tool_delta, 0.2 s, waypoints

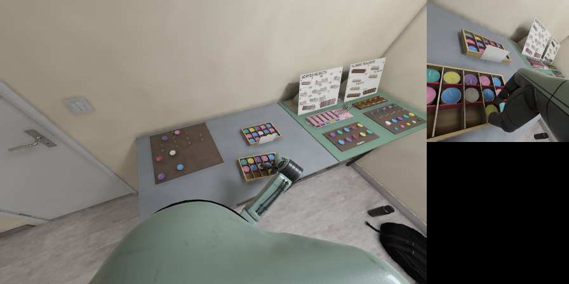R 341 737 379, 1 100 2, 45 -2 89, 10, tips 19 36 149, 20 78 150, 8 52 89, -13 48 80. Base. Head -20 52. Camera 1635, 0 79 62, 100 0 0

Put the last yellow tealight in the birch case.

R515493481500500497502t500499500i500501500m500500499r500500500 B500500500 E500500
